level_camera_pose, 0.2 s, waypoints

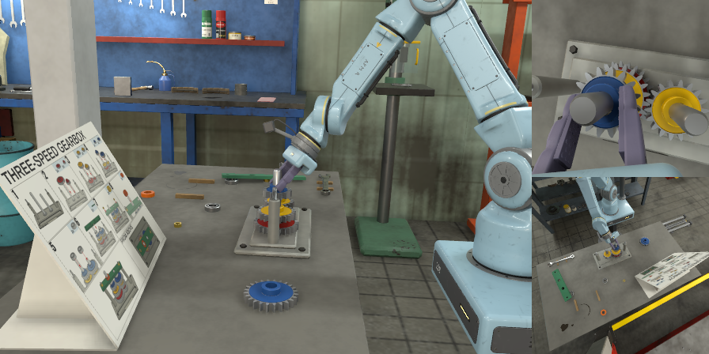R 30 318 1133, -62 77 -18, -26 1 97, 33. Base. Camera 448, 1 26 96, 100 -2 0
R508580533438577482474501597033 B500500500

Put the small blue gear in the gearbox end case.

R508583533438576482474501597024
